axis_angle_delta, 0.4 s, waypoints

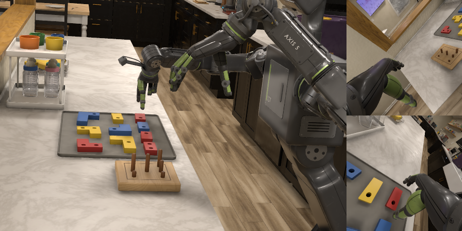R 432 -499 997, 1 0 -100, -4 -100 0, 89, tips 15 -5 124, 24 99 126, 6 99 125, -10 40 66, -21 39 60. L 404 346 1264, 0 0 -100, -96 29 0, 96, tips 15 12 123, 21 -106 124, 4 -106 125, -13 -107 122, -28 -104 102. Base. Camera 687 1575 1555, -17 -95 -28, -98 15 9

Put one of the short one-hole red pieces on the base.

right position: 0.1 -0.5 -5.1; rotation: -0.56 0.12 -0.82 1.2; gripper: 8.9; thumb: 0.0 0.0 0.0; index: 0.0 0.0 0.0; middle: 0.0 0.0 0.0; ring: 0.0 0.0 0.0; little: 0.0 0.0 0.0
left position: -0.1 0.1 0.1
base: 0.0 0.0 0.0
